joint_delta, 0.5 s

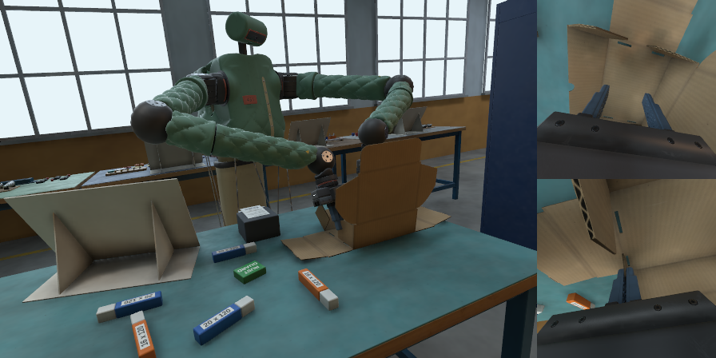R joints 75 38 -104 107 45 -71 92, 771 -125 856, 42 -7 -91, 18 98 0, 2. L joints 82 29 -102 96 80 -74 -31, 769 35 907, 0 0 -100, 98 -19 0, 59. Torso joints 788. Base. Camera 1352 -714 1203, -83 51 -22, 54 84 -10

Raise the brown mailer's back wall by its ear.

R499499500496506503496502 L518602492603494495504496 T499 B500500500
